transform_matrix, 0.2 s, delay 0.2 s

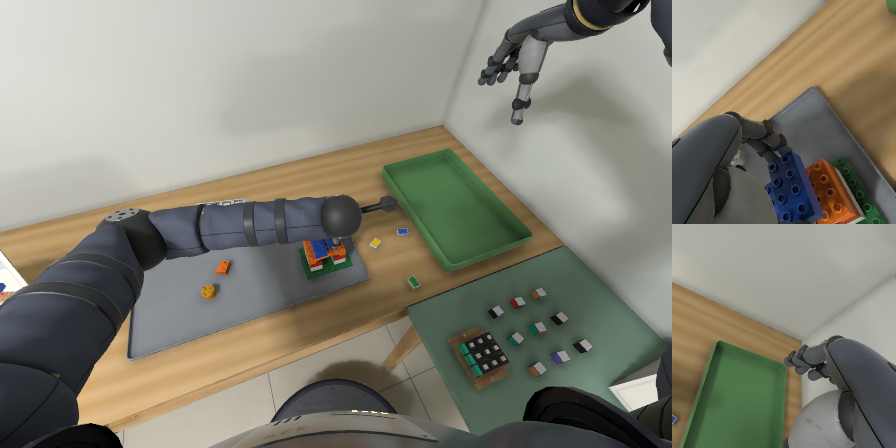R 533 -299 433, 0 0 -100, 100 0 0, 96, tips 15 -12 123, 21 106 124, 4 106 125, -13 107 122, -28 104 102. L 502 -17 118, 0 0 -100, -97 -26 0, 58, tips 14 -9 124, 24 -82 126, 6 -82 125, -10 -42 56, -22 -42 51. Camera 124 -5 666, 59 -4 -81, -7 -100 0
right matrix: -0.001 1.000 0.000 0.533 1.000 0.001 0.000 -0.299 0.000 0.000 -1.000 0.433; gripper: 0.096; thumb: 0.015 -0.012 0.123; index: 0.021 0.106 0.124; middle: 0.004 0.106 0.125; ring: -0.013 0.107 0.122; little: -0.028 0.104 0.102
left matrix: 0.255 -0.967 0.001 0.502 -0.967 -0.255 0.003 -0.017 -0.002 -0.002 -1.000 0.118; gripper: 0.058; thumb: 0.014 -0.009 0.124; index: 0.024 -0.082 0.126; middle: 0.006 -0.082 0.125; ring: -0.010 -0.042 0.056; little: -0.022 -0.042 0.051

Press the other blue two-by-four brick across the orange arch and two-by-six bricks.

right matrix: 0.001 1.000 0.000 0.532 1.000 -0.001 0.000 -0.299 0.000 0.000 -1.000 0.433
left matrix: 0.271 -0.962 0.011 0.501 -0.962 -0.272 -0.012 -0.016 0.014 -0.007 -1.000 0.106; gripper: 0.043; thumb: 0.016 -0.037 0.119; index: 0.023 -0.067 0.124; middle: 0.005 -0.070 0.123; little: -0.021 -0.042 0.051
